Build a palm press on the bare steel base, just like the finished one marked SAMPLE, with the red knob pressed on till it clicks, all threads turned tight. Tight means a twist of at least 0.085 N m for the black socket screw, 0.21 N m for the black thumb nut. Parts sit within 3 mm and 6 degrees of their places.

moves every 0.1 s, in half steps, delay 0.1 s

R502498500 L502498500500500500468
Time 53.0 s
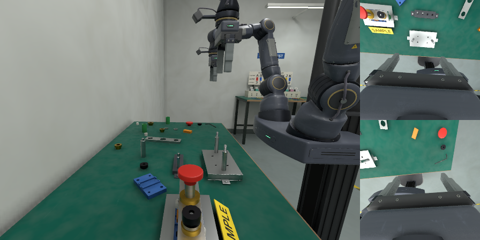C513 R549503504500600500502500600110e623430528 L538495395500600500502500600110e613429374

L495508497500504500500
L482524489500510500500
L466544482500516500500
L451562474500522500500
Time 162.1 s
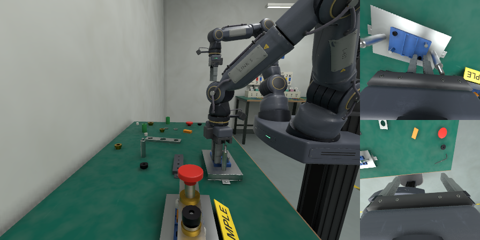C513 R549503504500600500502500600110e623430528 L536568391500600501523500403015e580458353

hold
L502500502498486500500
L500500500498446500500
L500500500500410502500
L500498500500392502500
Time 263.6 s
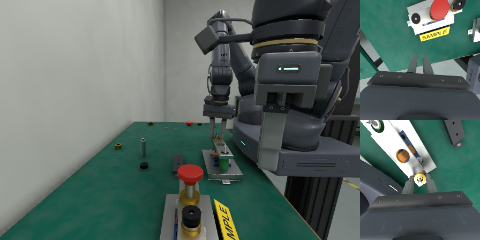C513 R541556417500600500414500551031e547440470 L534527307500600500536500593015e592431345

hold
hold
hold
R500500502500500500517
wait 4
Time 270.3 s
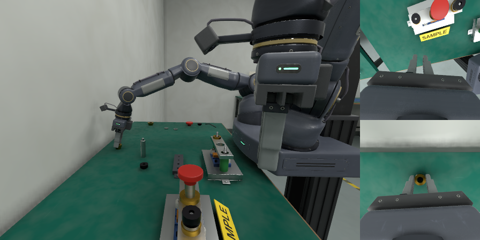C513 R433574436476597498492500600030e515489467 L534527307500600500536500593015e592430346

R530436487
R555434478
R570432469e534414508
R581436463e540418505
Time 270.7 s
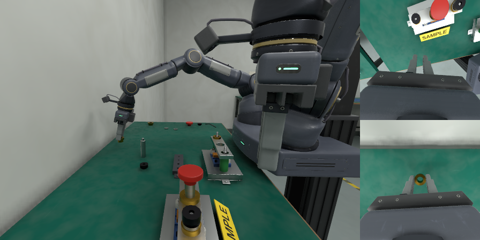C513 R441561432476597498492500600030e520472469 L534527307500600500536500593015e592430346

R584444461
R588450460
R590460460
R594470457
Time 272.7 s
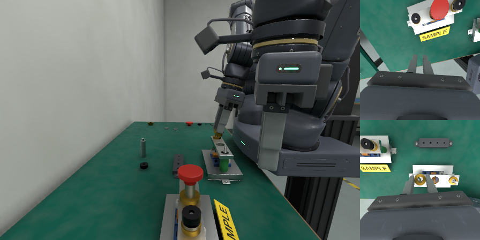C513 R536540384476597498492500600030e566436447 L534527307500600500536500593015e592430345

R508524499
hold
hold
hold
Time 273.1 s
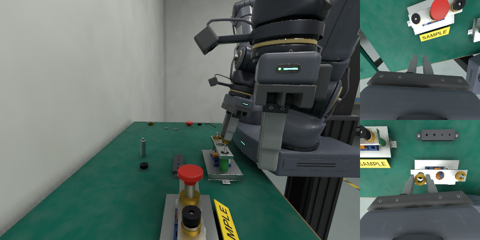C513 R540544383476597498492500600030e567437443 L534527307500600500536500593015e592430345

hold
R502502502
R502508502
R502510502
R502510502
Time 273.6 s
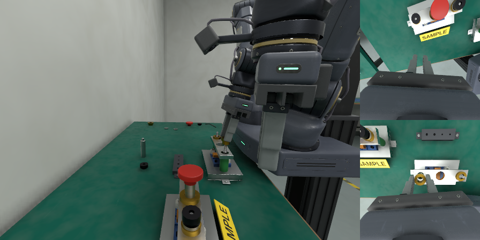C513 R540546383476597498492500600030e567438443 L534527307500600500536500593015e592430345

R503510504
R501510504
R500508502
R502508502
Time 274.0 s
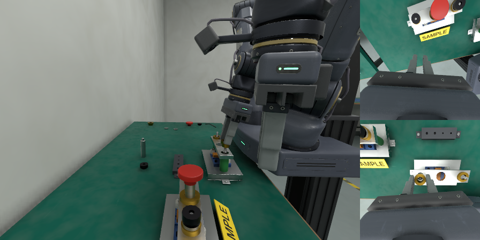C513 R540548383476597498492500600030e567438441 L534527307500600500536500593015e592430345

R502510502
R502510502
R500508502
R500508502
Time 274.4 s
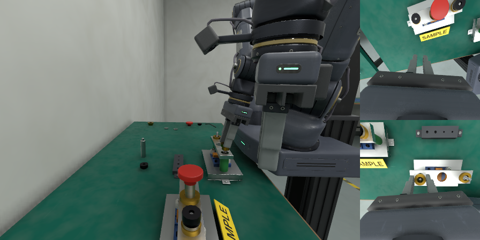C513 R540550383476597498492500600030e566439440 L534527307500600500536500593015e592430345

R502510502
R502510502
R502510502
R502508502
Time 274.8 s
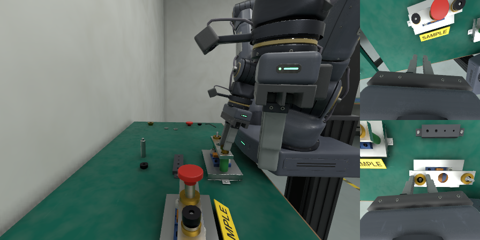C513 R540553383476597498492500600030e566440439 L534527307500600500536500593015e592430345

R502508502
R502510502
R502510502
R502508502
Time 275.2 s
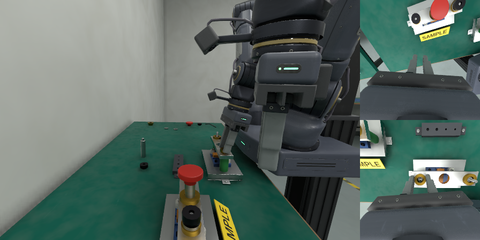C513 R540555383476597498492500600030e566441437 L534527307500600500536500593015e592430345

R502504502
hold
hold
R502498502
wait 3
R502498502500500500526
hold
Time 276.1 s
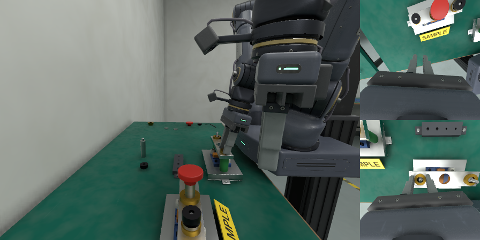C513 R540555383476597498492500600030e566442437 L534527307500600500536500593015e592430345

hold
hold
hold
R500500502
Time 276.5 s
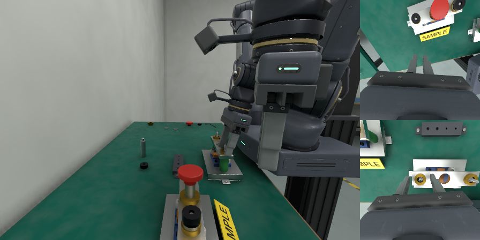C513 R540555383476597498492500600056e566442437 L534527307500600500536500593015e592430345

R500492502
R502474502
R501454506
R495442515
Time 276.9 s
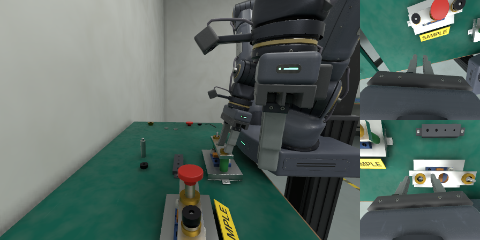C513 R540552383476597498492500600056e566441438 L534527307500600500536500593015e592430345

R484448533
R466472563500500498500
R453498588501500496500
R446508597501500496500
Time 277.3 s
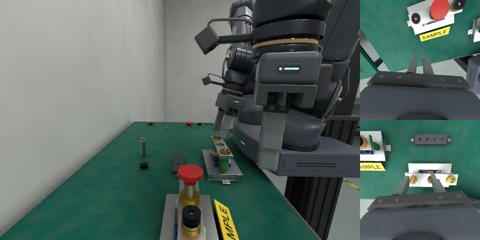C513 R535544392477597498492500600056e566435448 L534527307500600500536500593015e592430345

R446510597501500496500
R448512597499500496500
R448512597499500496500
R448512597501500496500
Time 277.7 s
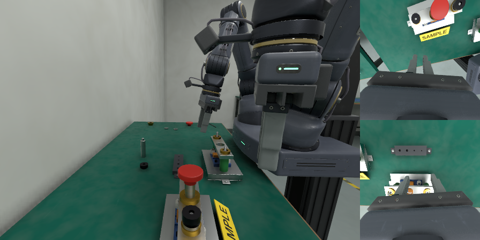C513 R523547413480598498492500600056e560434462 L534527307500600500536500593015e592430345

R448512597501500496500
R448512597
R446510597502502498500
R446510599501502496500
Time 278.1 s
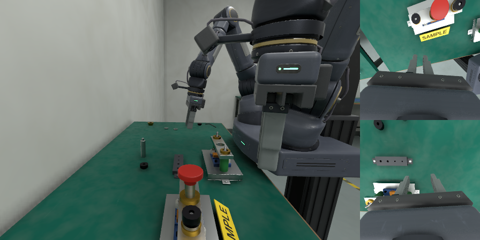C513 R510550436484599499492500600056e554435478 L534527307500600500536500593015e592430345

R448512595499500496500
R448512597501500496500
R448512597501500496500
R448512597501500496500
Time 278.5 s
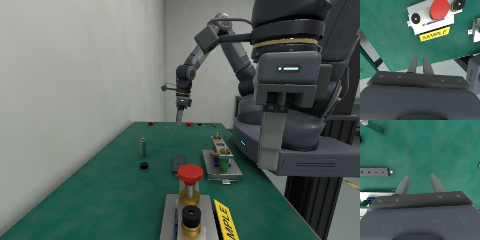C513 R500552454487599499492500600056e551437487 L534527307500600500536500593015e592430345

R448512595
R446510597502500498500e479528552
R450510594501500496500e478530551
R448512595499500496500
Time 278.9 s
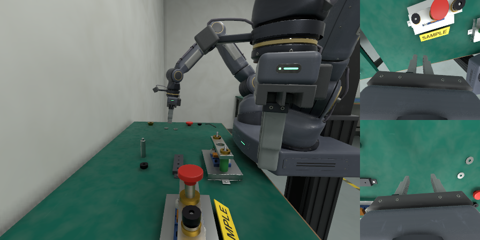C513 R489555474490599499492500600056e547442498 L534527307500600500536500593015e592430345

R448512595499500496500
R448512595501500496500
R448510597
R446512597502500498500
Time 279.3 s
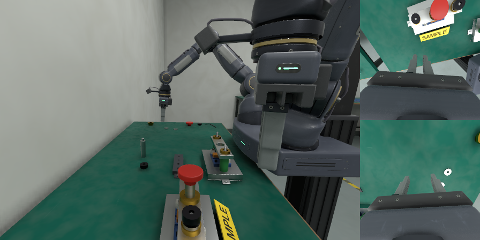C513 R477557494493600499492500600056e542449507 L534527307500600500536500593015e592430345

R446512597501502496500
R448512595
R448510595502500498500
R448512597501500496500
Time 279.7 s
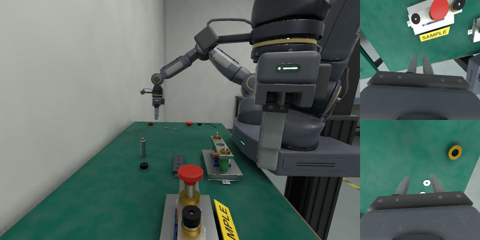C513 R464560518497600500492500600056e535463515 L534527307500600500536500593015e592430345

R449514592
R447516593502500498500
R455522579502500498500
R474534549
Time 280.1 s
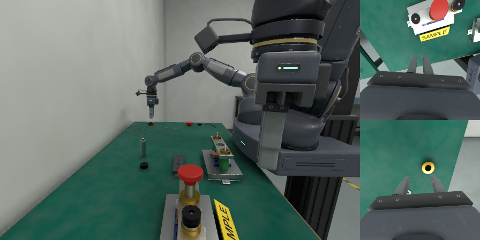C513 R455563535499600500492500600056e529476518 L534527308500600500536500593015e592430345

R490534522
R497518507
hold
R502498500500500500500
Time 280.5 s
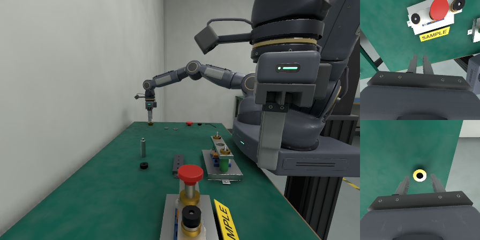C513 R452569539500600500492500600056e525487519 L534527308500600500536500593015e592430346

hold
hold
hold
R502510500
R504522499
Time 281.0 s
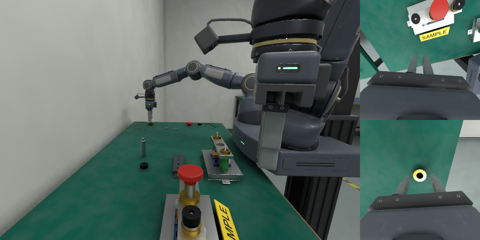C513 R452569539500600500492500600056e525488519 L534527308500600500536500593015e592430345

R504528499
R504522499
R502510500
R502502500
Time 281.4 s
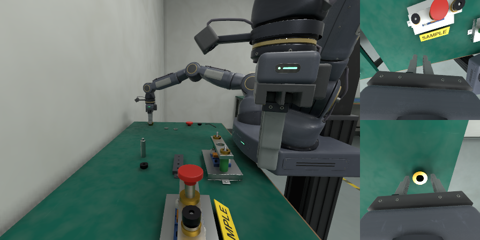C513 R453575539500600500492500600056e524490519 L534527308500600500536500593015e592430345

hold
hold
R502498500500500500460
R502498500500500500460
R502498500500500500460
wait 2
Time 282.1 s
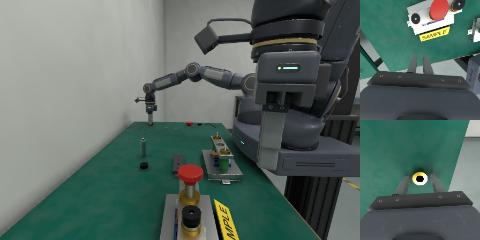C513 R453575539500600500492500600056e524490519 L534527308500600500536500593015e592430345

R502500500500500500460
R502500500500500500490
R502500500500500500490
R502500500500500500490
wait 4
R504476497
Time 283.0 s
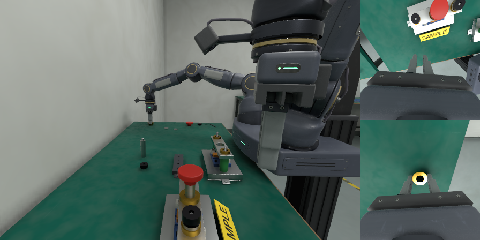C513 R453575539500600500492500600038e524490519 L534527308500600500536500593015e592430345

R508456488
R526448461
R547458433
R558466415
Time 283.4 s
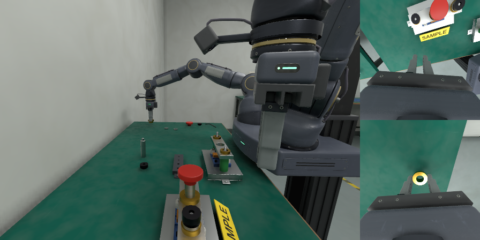C513 R455568536500600500492500600038e526482519 L534527308500600500536500593015e592430346

R561474410
R563478408e535430482
R563478408
R563478408
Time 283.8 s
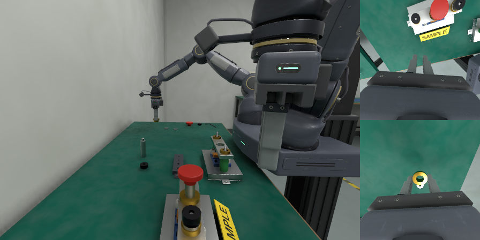C513 R467563517500600500492500600038e534463515 L534527307500600500536500593015e592430345

R563478408
R561480410
R561480408
R561478406
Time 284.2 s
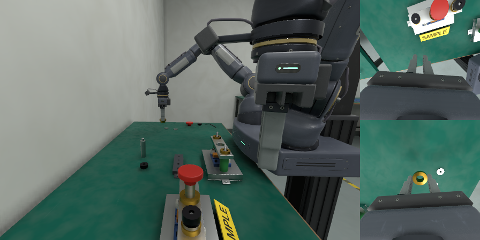C513 R480558497500600500492500600038e541452508 L534527307500600500536500593015e592430345

R561478408
R561478410
R561478410
R561480410
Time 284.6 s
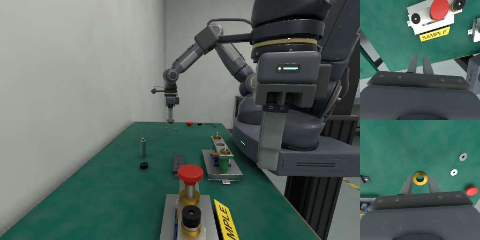C513 R492554477500600500492500600038e546443500 L534527307500600500536500593015e592430345

R561480408
R561480408
R563478408
R561478410
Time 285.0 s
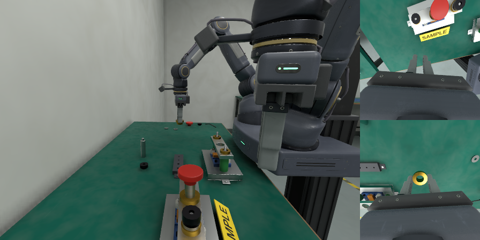C513 R505550457500600500492500600038e551438492 L534527307500600500536500593015e592430345

R561478410
R561480410
R563480408e509494458
R561480410e509496458
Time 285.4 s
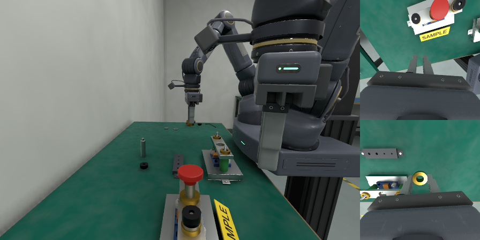C513 R518546437500600500492500600038e554435483 L534527307500600500536500593015e592430345

R561480408e510496452
R563486408e508498444
R560494412e506502440
R560512414e500510431
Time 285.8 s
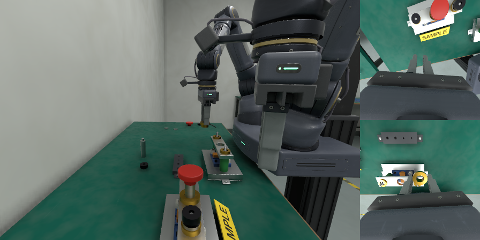C513 R532542414500600500492500600038e556434469 L534527307500600500536500593015e592430345

R553528422
R536542449
R517542479
R506528497
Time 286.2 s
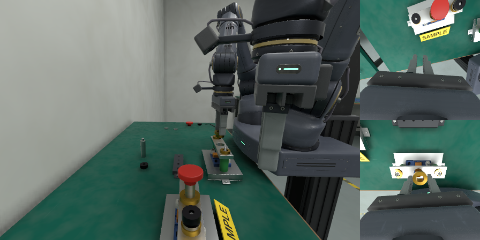C513 R541547401500600501492499600038e556437458 L534527307500600500536500593015e592430345

hold
hold
hold
R500500502
R500504502
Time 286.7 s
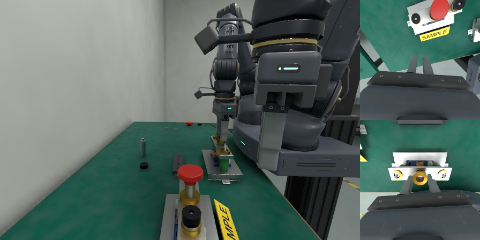C513 R541551400500600500492500600038e555438455 L534527307500600500536500593015e592430345

R500508502
R502510502
R502508502
R502508502
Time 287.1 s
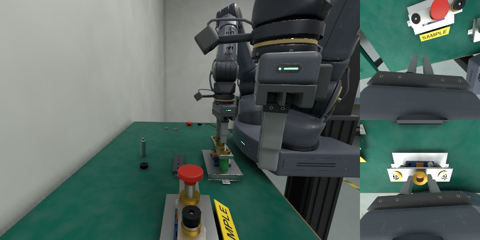C513 R541553400500600500492500600038e554439454 L534527307500600500536500593015e592430345

R500508502
R500508502
R502508502
R502508502
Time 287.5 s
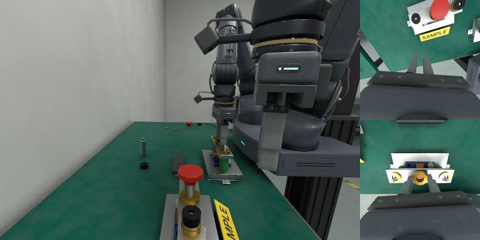C513 R541555400500600500492500600038e553440453 L534527307500600500536500593015e592430345

R502506502
hold
R502498502
hold
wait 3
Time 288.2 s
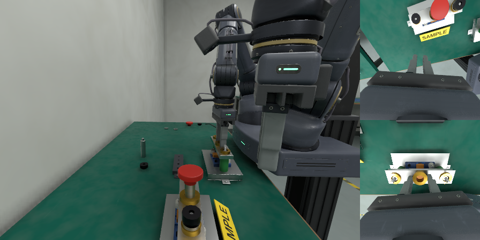C513 R541556400500600500492500600038e553440453 L534527307500600500536500593015e592430345

hold
R500498502500500500510
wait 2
R502500502
R502496502
R502480502
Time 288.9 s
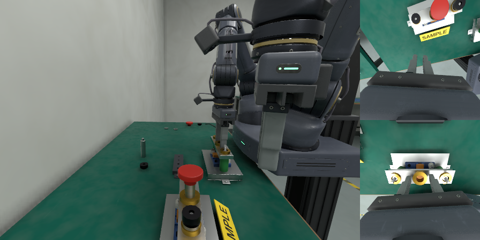C513 R541556400500600500492500600048e553440453 L534527307500600500536500593015e592430345

R501460506
R491452530
R480454558
R470468583
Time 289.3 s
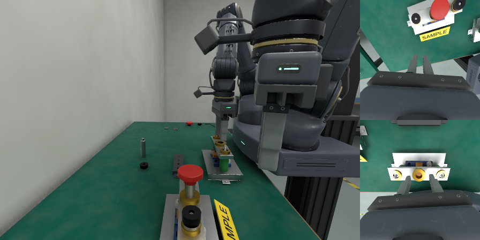C513 R540549402500600500492500600048e555437458 L534527307500600500536500593015e592430345

R464482598
R461498602
R461510602
R463518600
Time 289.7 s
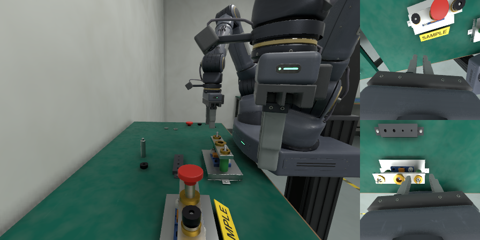C513 R532545424500600500492500600048e557433477 L534527307500600500536500593015e592430345

R461522602
R463522600
R463522600
R463522600
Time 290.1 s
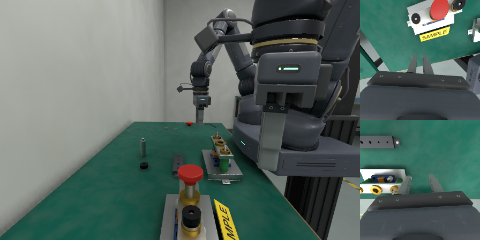C513 R523550445500600500492500600048e556434488 L534527307500600500536500593015e592430345

R461522602
R461522598
R463522598
R463524598
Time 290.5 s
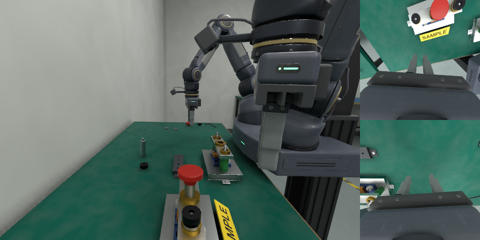C513 R516555464500600500492500600048e555436496 L534527307500600500536500593015e592430345

R463524600
R463522600
R461522602
R463522598
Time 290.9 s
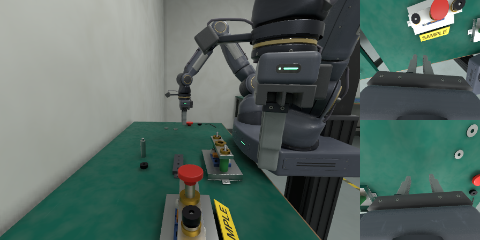C513 R507560488501600500492500600048e552442507 L534527307500600500536500593015e592430345

R463524598e486532545
R464526596e484536546
R465530589
R476536561
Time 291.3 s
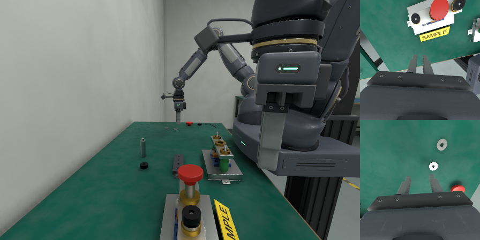C513 R499566509501600500492500600048e549449516 L534527308500600500536500593015e592430345

R489538528
R497526509
hold
hold
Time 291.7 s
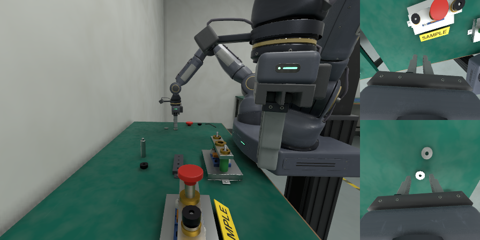C513 R496573515501600500492500600048e545453518 L534527308500600500536500593015e592430345

hold
R504508499
R504518499
R504522499
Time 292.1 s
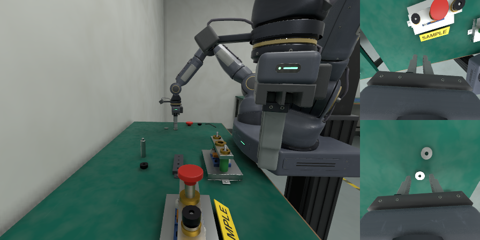C513 R496573515500600500492500600048e545453518 L534527308500600500536500593015e592430345

R502520500
R502512500
hold
hold
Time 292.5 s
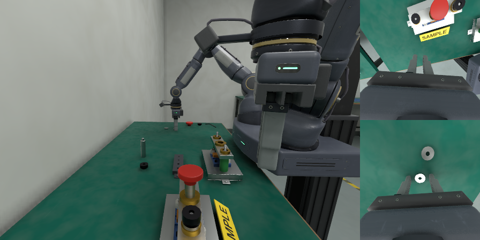C513 R496578515500600500492500600048e543456518 L534527308500600500536500593015e592430345

hold
R502498500500500502460
R502498500500500502460
R502498502500500500460
hold
